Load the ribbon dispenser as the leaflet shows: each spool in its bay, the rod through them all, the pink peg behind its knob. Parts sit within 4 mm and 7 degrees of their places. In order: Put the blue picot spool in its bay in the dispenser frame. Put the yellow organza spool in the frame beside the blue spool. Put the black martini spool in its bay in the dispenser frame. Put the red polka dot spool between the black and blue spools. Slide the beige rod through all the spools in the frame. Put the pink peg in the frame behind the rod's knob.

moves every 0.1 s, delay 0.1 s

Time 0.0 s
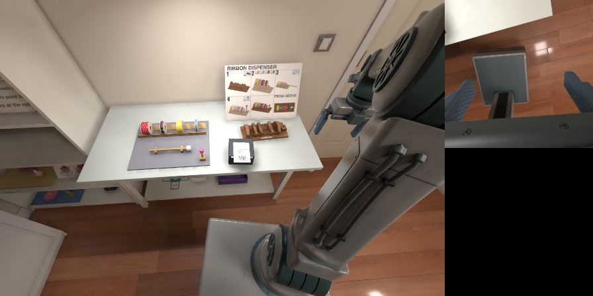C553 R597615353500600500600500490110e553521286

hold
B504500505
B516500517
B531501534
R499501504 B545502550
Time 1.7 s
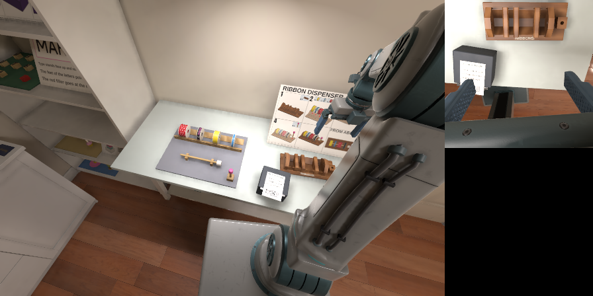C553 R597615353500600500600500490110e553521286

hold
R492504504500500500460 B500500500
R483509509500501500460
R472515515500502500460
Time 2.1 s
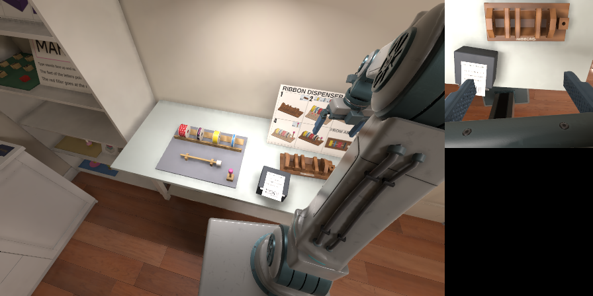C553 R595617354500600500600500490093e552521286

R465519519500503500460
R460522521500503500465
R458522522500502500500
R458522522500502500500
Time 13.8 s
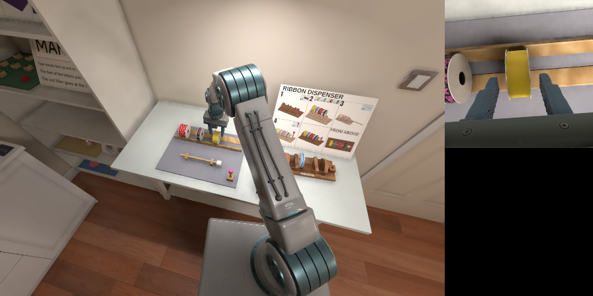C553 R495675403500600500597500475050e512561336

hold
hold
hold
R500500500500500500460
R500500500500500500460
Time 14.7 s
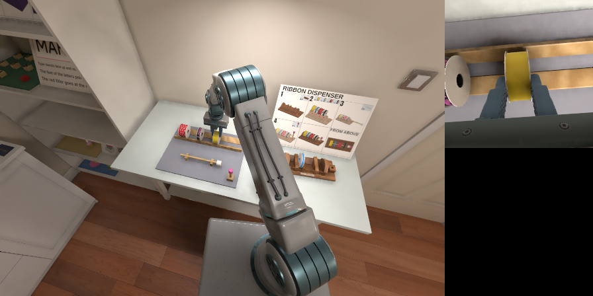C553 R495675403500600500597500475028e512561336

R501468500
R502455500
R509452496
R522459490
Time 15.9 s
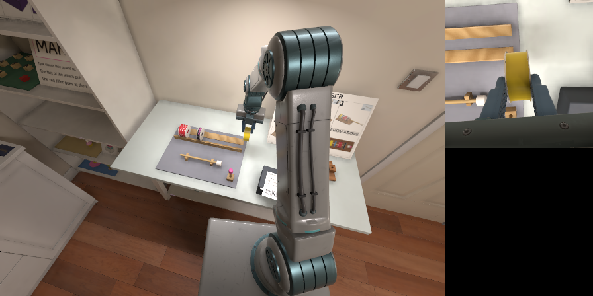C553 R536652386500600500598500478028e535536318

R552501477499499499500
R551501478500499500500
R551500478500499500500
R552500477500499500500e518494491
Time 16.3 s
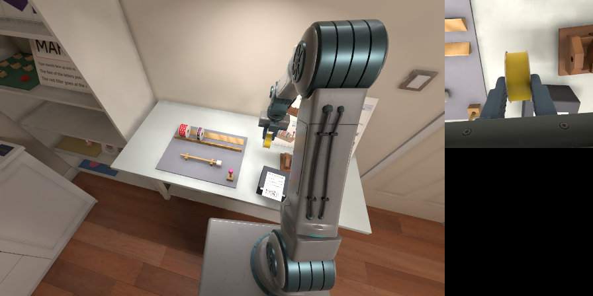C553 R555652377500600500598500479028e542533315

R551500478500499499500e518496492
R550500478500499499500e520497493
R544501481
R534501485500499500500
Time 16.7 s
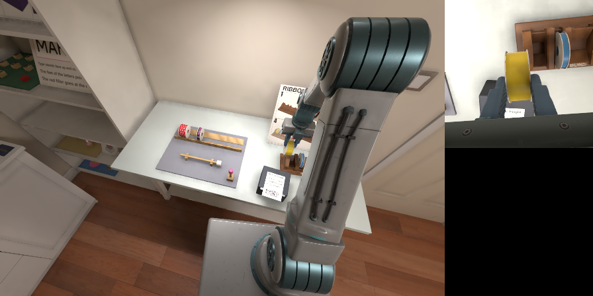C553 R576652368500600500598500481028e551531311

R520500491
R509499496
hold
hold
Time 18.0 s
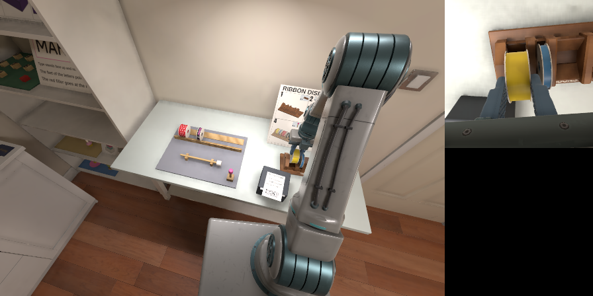C553 R585670368500600499598500482028e559541323

R500511500
R500504500
hold
hold
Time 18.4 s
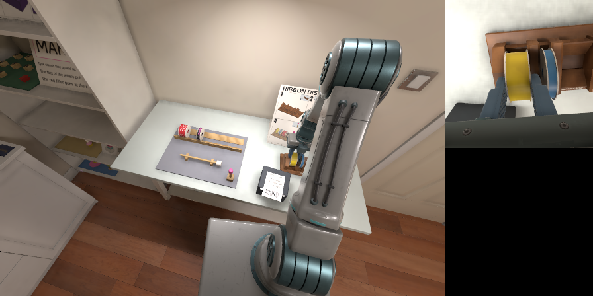C553 R585674369500600499598500482028e560542325

R500500500500500500510
R500499500500500500506
hold
hold
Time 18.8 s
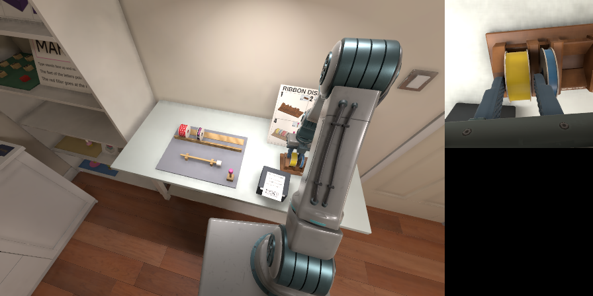C553 R584673369500600499598500482034e560542325

R500499500
R500490500
R499479500
R495468501
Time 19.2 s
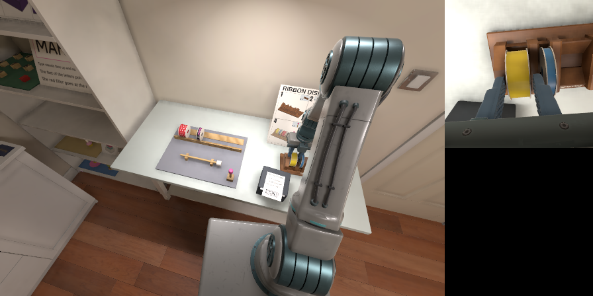C553 R584671368500600499598500482034e560541324

R489465503
R475475509500501500500
R462488514
R453497517
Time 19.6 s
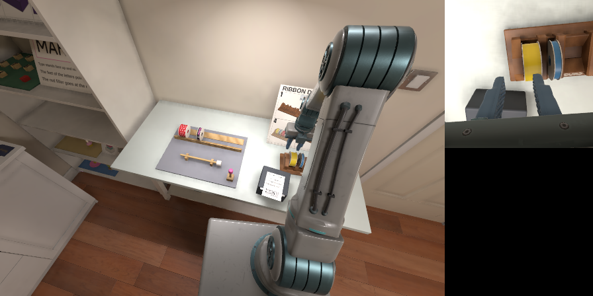C553 R577659371500600500598500481034e554535317

R450501517
R450502517500501500500
R450502518
R450502518500501501500
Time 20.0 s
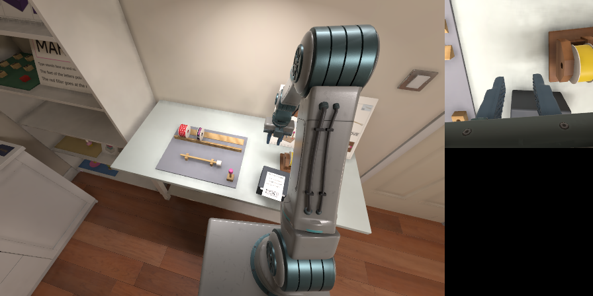C553 R556659378501600499598499480034e544536319

R449502517500501501500
R450502517
R450502517
R450502517500501500500
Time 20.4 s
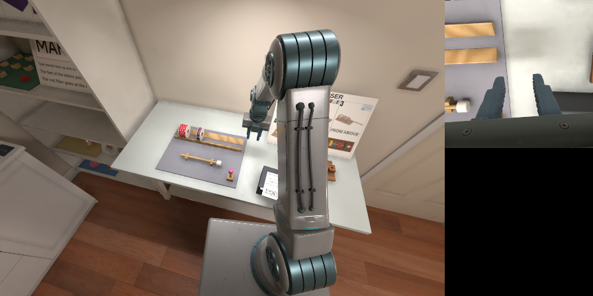C553 R535660386500600499598500479034e534539323

R450502518
R450502518
R450502517501501501500
R450501517
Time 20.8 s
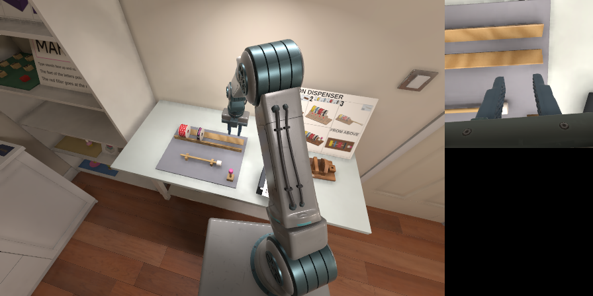C553 R514661393500600499598499478034e523545326

R450501517500501500500
R450502518500501500500
R451503518
R452502517
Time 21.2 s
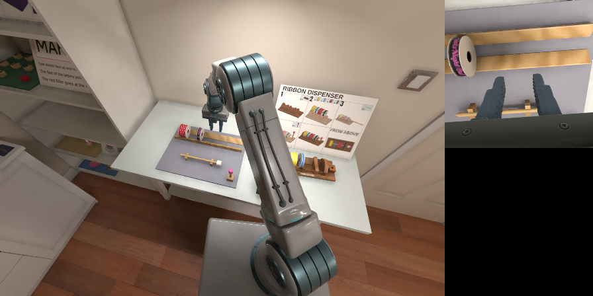C553 R492661400500600499597499476034e513552330

R454501516500501500500
R463501513
R475501509
R488500504501500501500
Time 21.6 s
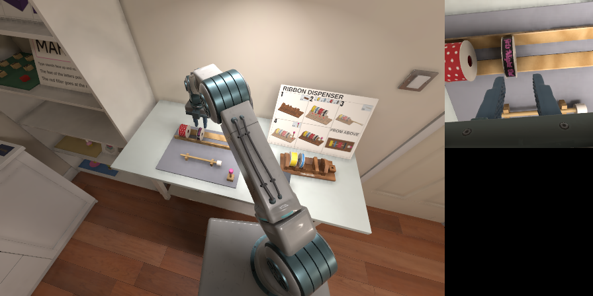C553 R475662406501600499597499475034e504563333

R496500501
hold
hold
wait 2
R501507502500500500506
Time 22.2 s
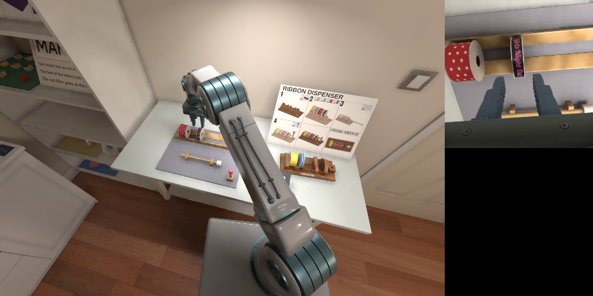C553 R473662407500600500597500475034e502564334

R502515505
R502523505
R501527504
R500524502
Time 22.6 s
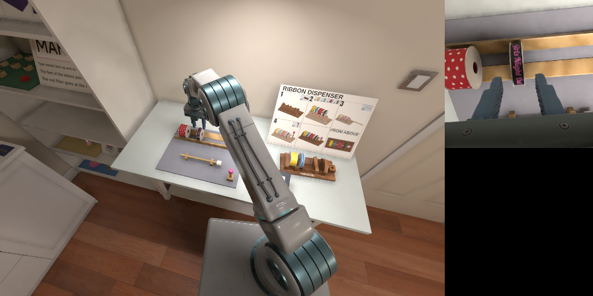C553 R474669409500600500597500475040e502570337

R500518501
R500510500
hold
hold
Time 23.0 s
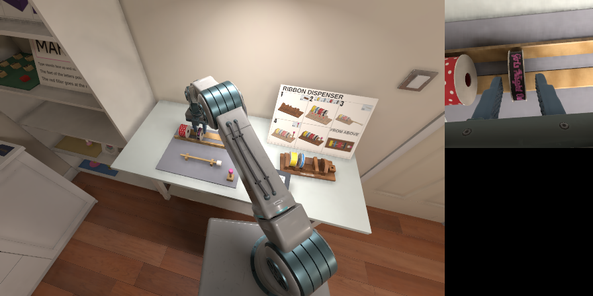C553 R474676409500600500597500475040e501573338

hold
R500499500500500500460
hold
hold
hold
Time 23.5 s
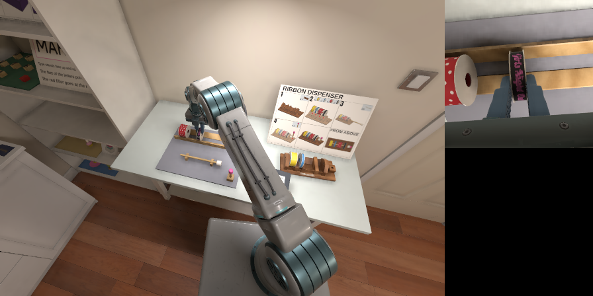C553 R473676409500600500597500475017e501573338

R500494500e497498497
R500484500
R500470499
R502457499
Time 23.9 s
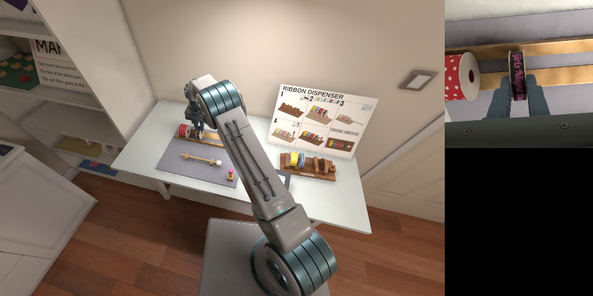C553 R473671409500600500597500475018e501571337

R509453497
R521457493
R534470488
R544485485
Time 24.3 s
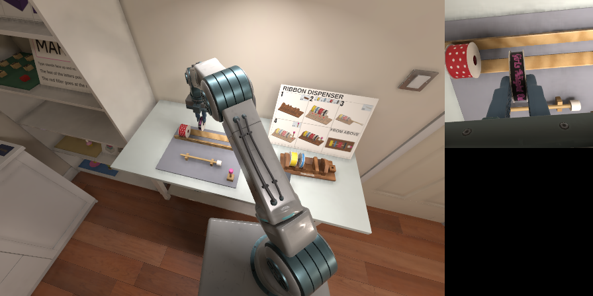C553 R479653407500600500597500475018e505560332

R550496482499499500500
R552500482
R552500482
R552501482500499499500
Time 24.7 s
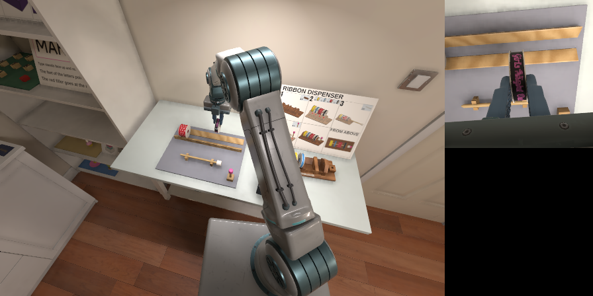C553 R503651399500600500597500476018e517546326

R552501482
R552500482
R551500482
R551500481500499500500
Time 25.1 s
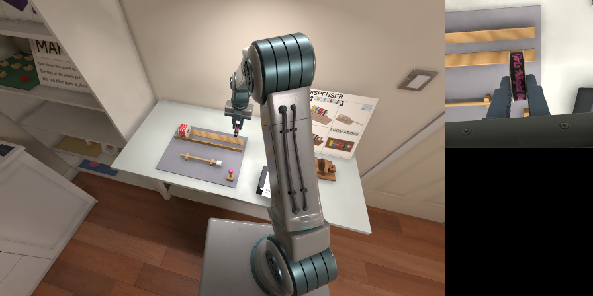C553 R522651392500600500597500477018e525541322

R552500481
R552500482
R552500482
R552501482499499500500
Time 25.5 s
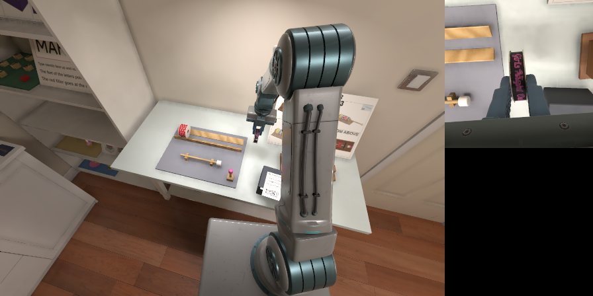C553 R544652384500600500598500478018e536536319

R552500481
R552500482
R551500482500499499500
R551501482
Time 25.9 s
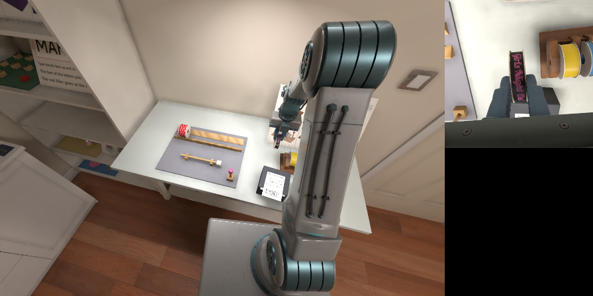C553 R566652377500600499598500479018e546533316

R551501481
R552500481
R552500482500499500500
R552500482
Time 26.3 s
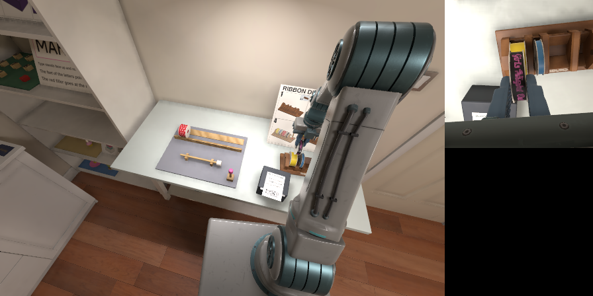C553 R588652369500600499598500480018e555533313

R551501482e521503499
R550501482e520504499
R543500485500499499500
R533500488
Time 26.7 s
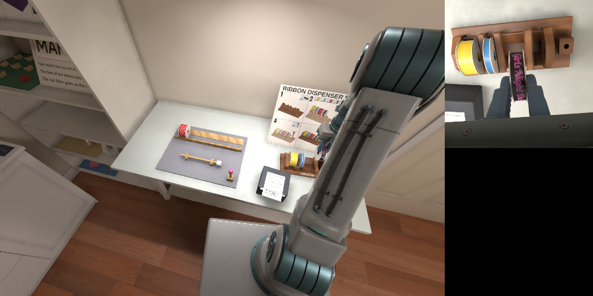C553 R611652361500600499598500481018e567535312

R520500493
R508500497
hold
hold
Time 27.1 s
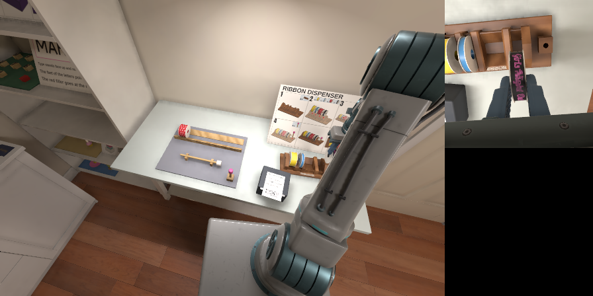C553 R616653359500600499598500482018e570535312

hold
hold
R500508506
R500517511
R500527510500500501500
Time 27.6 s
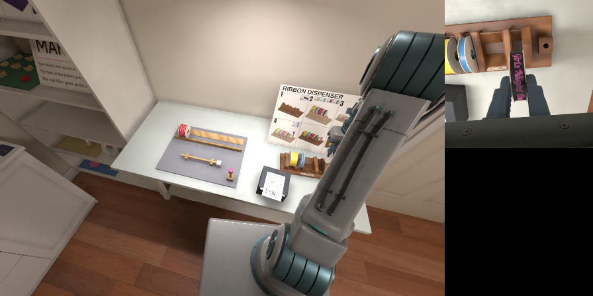C553 R616653360500600499598499482018e570536313

R500532506
R501531501
R501526500
R501522499
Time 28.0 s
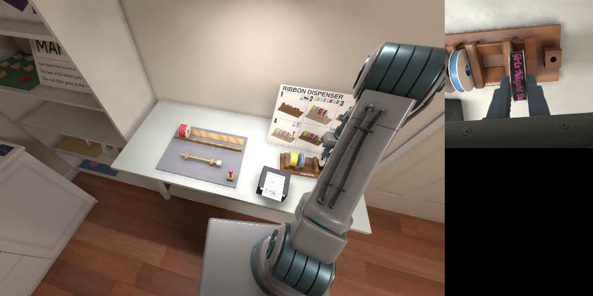C553 R616666363499600499598500482018e574543320

R500519500
R500511500
hold
hold
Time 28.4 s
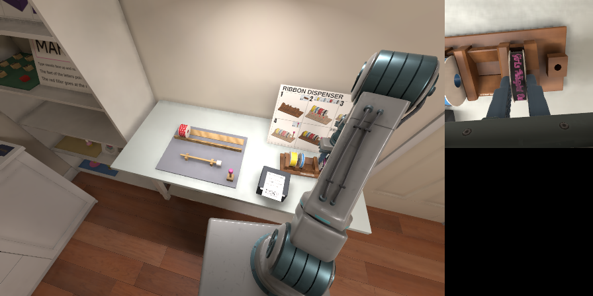C553 R616673362499600499598500482018e577547323

hold
R500500500500500500510
R500500500500500500506
R500498500
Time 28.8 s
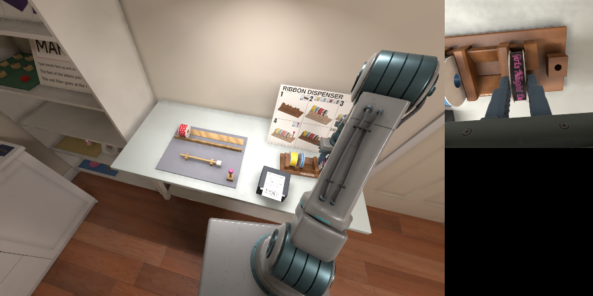C553 R616673362500600499598500482028e577547323

R500489500
R499478500
R494467501
R487463504
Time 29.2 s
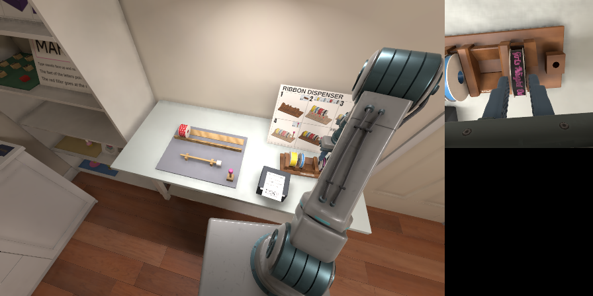C553 R616669362500600499598500482024e575544321

R471474509
R457489513500501500500
R449498516
R447501517
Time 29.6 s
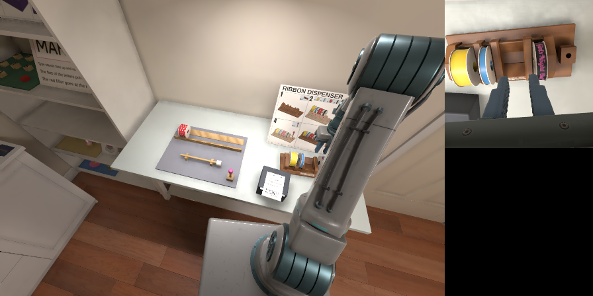C553 R602658367500600500598500481024e563537317

R446501517
R446501517500501500500
R446501517
R447501516
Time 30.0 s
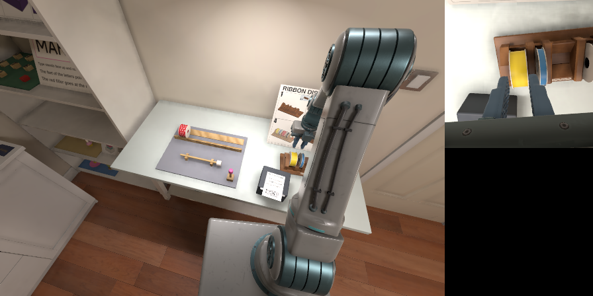C553 R582659373500600500598500480024e555536319

R447501516
R447501516
R446502517500501501500e471505507
R447501517
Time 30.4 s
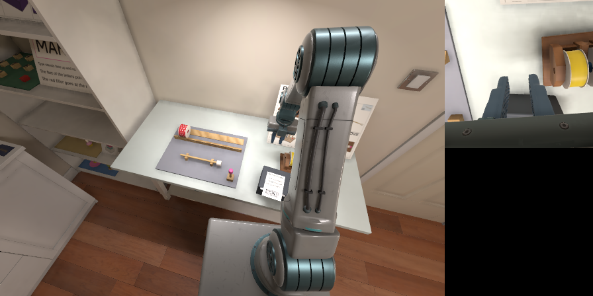C553 R557659381500600500598500479024e540538322

R447501516
R447501516
R447501517500501500500
R446501517
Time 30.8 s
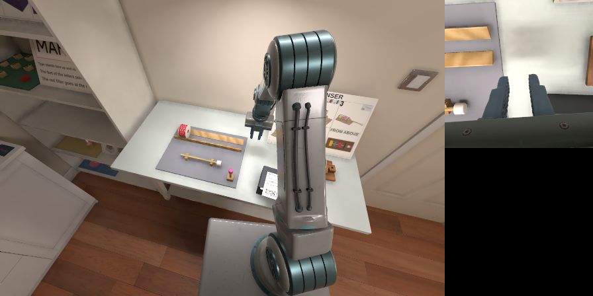C553 R537660387500600500598500479024e532540323

R447501516
R447501516
R447501517501501500500
R447502516
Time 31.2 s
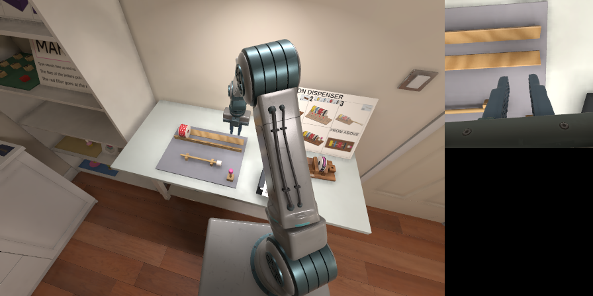C553 R512660395500600499597500478024e518547327

R447501516
R447501516
R447501516500501501500
R447501516
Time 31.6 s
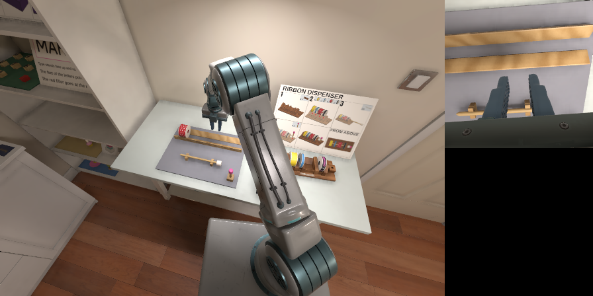C553 R492661401500600500597499477024e509553329

R447501517
R447502517
R448502516
R451501515500501500500
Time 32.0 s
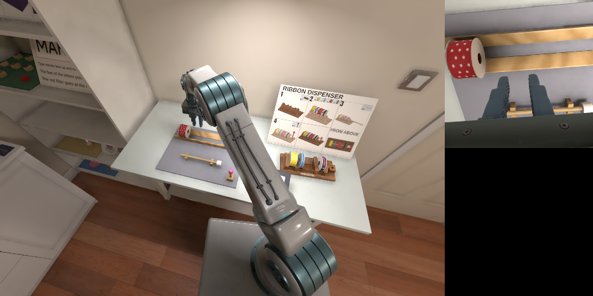C553 R469661408500600500597500476024e499566333

R460501512
R472501509
R486500505501500501500
hold
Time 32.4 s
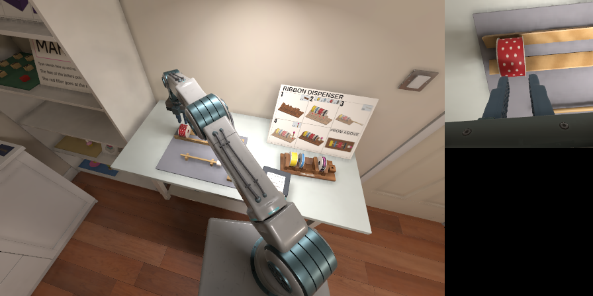C553 R453662412501600499597499475024e493583337

hold
hold
R501508503500500500539
R501517505
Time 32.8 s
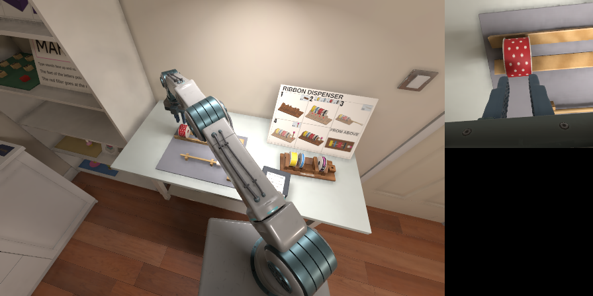C553 R451662413500600500597500475024e492583337

R501527506
R501530504
R501528502
R501521501
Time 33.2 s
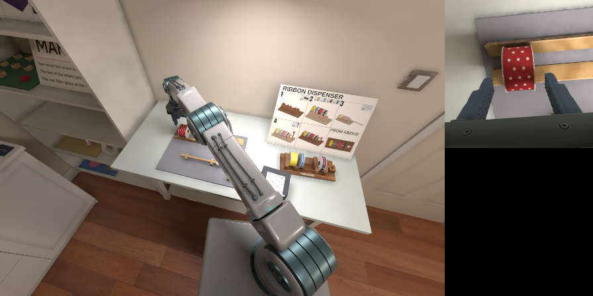C553 R451671415500600500597500475063e492591340

R500511500
hold
hold
hold
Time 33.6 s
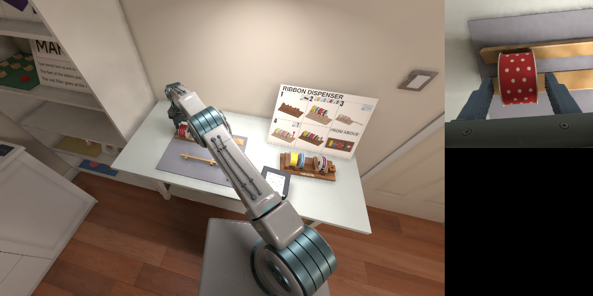C553 R452677415500600500597500475063e492594340

R501500500500500500460
R501500500500500500460
R500500500500500500460
R500500500500500500490
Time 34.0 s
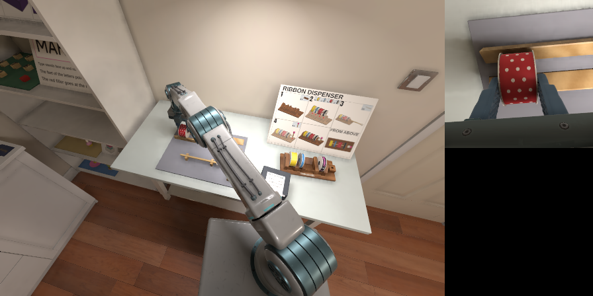C553 R452677415500600500597500475041e492594340

R500498500500500500490
R500489500500500500490
R500477500
R501462500
